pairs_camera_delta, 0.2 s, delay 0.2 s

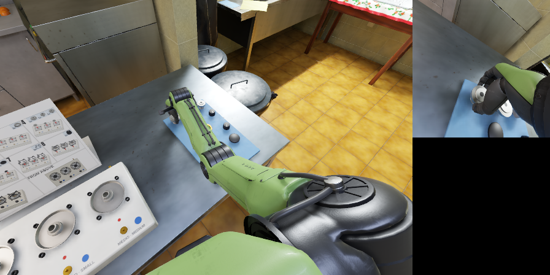R -152 -96 843, 0 59 81, -46 -72 52, 42, tips 15 18 124, 24 74 125, 6 75 125, -10 40 63. Base. Head -26 54. Camera 672, 0 -58 -81

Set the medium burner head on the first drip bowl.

position x=+0 y=-41 z=-56 rotation rx=+0.0 ry=-0.1 rz=+0.0 grip=-15 thumb thumb_x=+3 thumb_y=+34 thumb_z=-10 index index_x=-2 index_y=-19 index_z=-4 middle middle_x=+0 middle_y=-17 middle_z=-5 ring ring_x=+0 ring_y=+1 ring_z=-5 | base forward=+0 left=+0 turn_left=+0.0 | head pan=+0.1 tilt=+0.0
